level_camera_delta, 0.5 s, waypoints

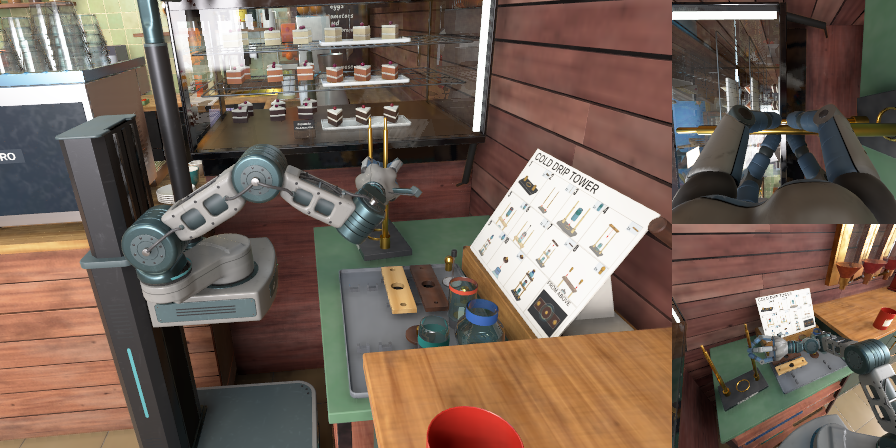R 115 380 1177, 27 0 96, -68 70 19, 18, tips 0 -18 157, 18 0 157, 0 19 157, -19 0 157. Camera 625, -2 41 91, 100 4 0

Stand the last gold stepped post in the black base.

R500512500501498499486t500506497i491500495m498489495r511500495
